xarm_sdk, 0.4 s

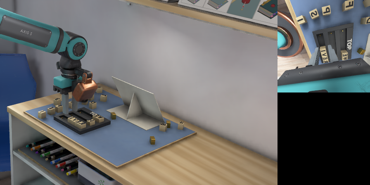R 550 -45 844, 0 0 -100, 100 -1 0, 29. Camera -392 -1173 1490, 70 61 -36, 68 -73 7
arm.set_servo_cartesian([549.9, -45.2, 843.6, -180.0, 0.1, 89.4])
arm.set_gripper_position(222)

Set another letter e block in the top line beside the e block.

arm.set_servo_cartesian([596.2, 60.6, 847.7, -179.9, 0.0, 98.4])
